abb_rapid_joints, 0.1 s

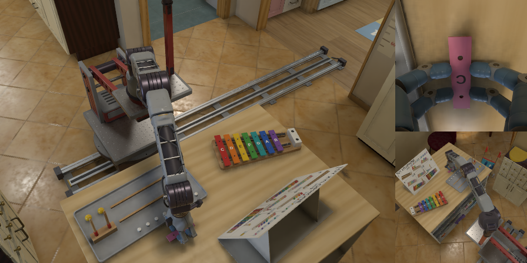R joints 19 60 56 0 63 -21, 1012 -242 7, 1 0 -100, 100 3 1, 20, tips 18 -18 130, 18 18 130, -18 18 130, -18 -18 130. Torso joints 333. Base. Camera 1509 -539 1204, -54 39 -75, 56 83 2
MoveAbsJ [18.9,60.4,55.6,0.0,63.4,-20.9], vmax, fine, tool0;
g_MoveTo 20.2;
Set_thumb [18.4,-18.2,130.2];
Set_index [18.4,17.9,130.4];
Set_middle [-18.4,17.8,130.3];
Set_ring [-18.4,-18.2,130.3];
Set_torso [333.1];
Set_base [0.0,0.0,0.0];

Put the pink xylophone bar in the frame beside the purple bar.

MoveAbsJ [17.9,58.3,58.0,0.0,63.2,-18.4], vmax, fine, tool0;
g_MoveTo 5.2;
Set_thumb [18.4,-12.2,127.2];
Set_index [18.4,8.0,125.4];
Set_middle [-18.4,7.8,125.3];
Set_ring [-18.4,-8.2,125.3];
